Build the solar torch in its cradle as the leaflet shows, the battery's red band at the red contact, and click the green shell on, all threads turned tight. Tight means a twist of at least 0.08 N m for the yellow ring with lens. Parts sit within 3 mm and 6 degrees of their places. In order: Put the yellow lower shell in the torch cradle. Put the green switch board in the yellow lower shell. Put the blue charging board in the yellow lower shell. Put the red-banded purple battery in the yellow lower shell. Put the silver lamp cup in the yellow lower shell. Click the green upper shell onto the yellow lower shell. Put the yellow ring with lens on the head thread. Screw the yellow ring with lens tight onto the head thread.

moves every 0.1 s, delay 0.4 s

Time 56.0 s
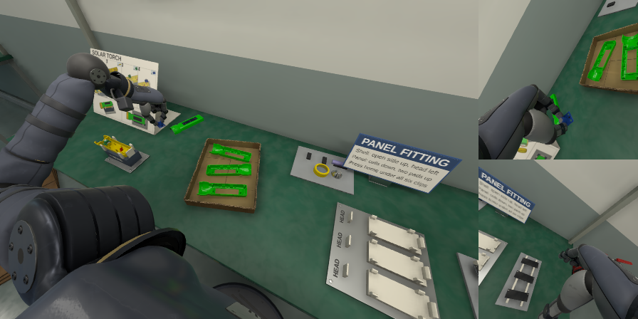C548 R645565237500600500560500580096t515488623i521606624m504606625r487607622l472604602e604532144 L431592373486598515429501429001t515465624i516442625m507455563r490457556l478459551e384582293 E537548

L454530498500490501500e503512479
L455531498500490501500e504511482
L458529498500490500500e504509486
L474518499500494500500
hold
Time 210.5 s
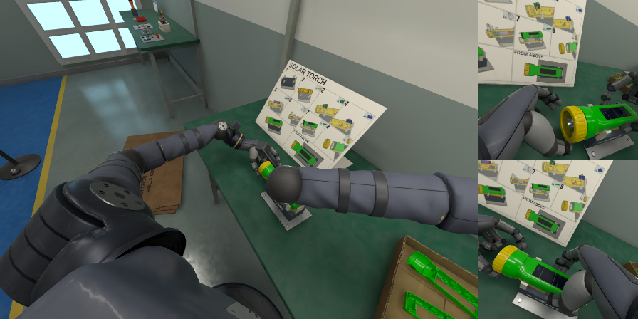C548 R537619324487597523587500549037t516518624i524570625m506570624r490543556l478542551e592553269 L525628350539557428412500452061t513492624i524416625m506416626r490460566l479461560e420596328 E537548

L500477500
L498478499i500504500
L495480497i500503500
L496483497i500499500m500504499
L514493508
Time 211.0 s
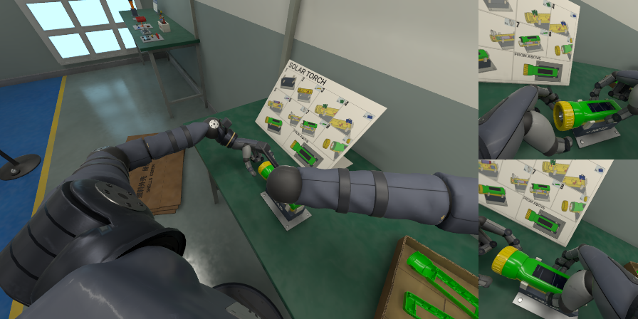C548 R537619324487597523587500549037t515518624i524570625m506570624r490543556l478542551e592553269 L521622347539558428413500452060t515490624i524413625m506415626r490460566l479461560e414592327 E537548

L532502518e535515515
L524510513m500499500e525512510
L502516501m500499500
L493524496
L497531497
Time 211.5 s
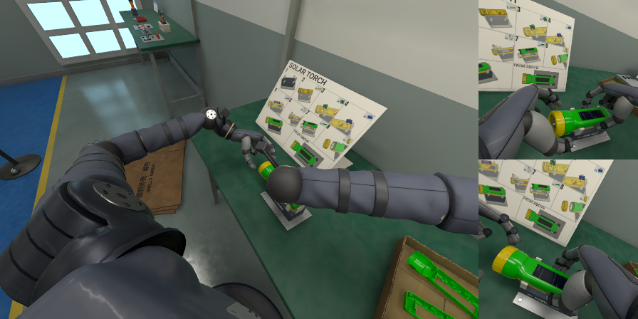C548 R537619324487597523587500549037t516518624i524570626m506570624r490543556l478542551e592553269 L522613348540558429413500451059t515490624i524416626m506416625r490460566l479461560e415589329 E537548

L506530502t496495500
L509523504t496491500
L490512495t497489500
L470504484t499488501
L476496487t501496500
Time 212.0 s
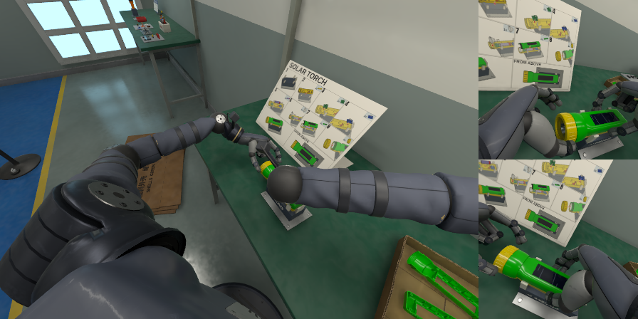C548 R538619324487597523587500549037t516518624i524570626m506570624r490543556l478542551e593553269 L526622351539557428412499452067t518498624i524416626m506416625r490460566l479461560e421594330 E537548

L495489497t501502500
L505483503
L504478502t501503500i501504500
L500477500e496488504
L497478499i501504499e494487503
